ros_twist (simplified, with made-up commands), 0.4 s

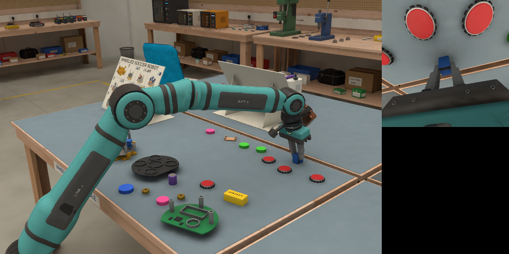R 1005 -234 33, 26 0 -97, 0 100 0, 25. Base. Camera -100 -1189 670, 52 78 -34, 82 -57 -4

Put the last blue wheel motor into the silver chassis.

twist: {linear: {x: -0.049, y: 0.039, z: 0.063}, angular: {x: 0.03, y: 0.02, z: -0.21}}
gripper: {position: 0.000}
cmd_vel: {linear: {x: 0.000, y: 0.000}, angular: {z: 0.000}}
